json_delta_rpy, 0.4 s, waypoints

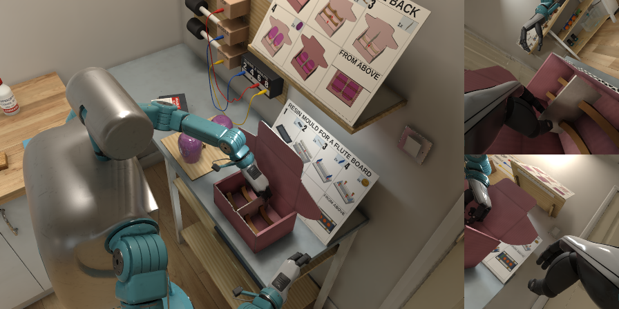R 465 -299 135, 72 27 -64, 61 22 77, 32, tips 15 23 124, 21 70 125, 4 70 125. L 506 -14 87, 24 -5 -97, -23 97 -11, 6, tips 15 -32 124, 15 -62 126, 7 -44 74. Base. Camera 43 -693 1204, 31 59 -74, 90 -44 2

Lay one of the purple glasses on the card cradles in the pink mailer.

{"right": {"position": {"x": -0.1, "y": 0.0, "z": 0.1}, "thumb": {"thumb_x": 0.0, "thumb_y": -0.4, "thumb_z": 0.2}, "index": {"index_x": 0.0, "index_y": -0.2, "index_z": 0.4}, "middle": {"middle_x": 0.0, "middle_y": -0.4, "middle_z": 0.2}}, "left": {"position": {"x": -7.9, "y": 20.7, "z": 63.3}, "rotation": {"roll": 1.0, "pitch": -2.4, "yaw": 3.5}, "grip": 0.10, "thumb": {"thumb_x": 0.0, "thumb_y": 3.0, "thumb_z": 0.0}, "index": {"index_x": 0.0, "index_y": -2.0, "index_z": -1.0}, "middle": {"middle_x": 0.0, "middle_y": 0.0, "middle_z": -0.3}}}
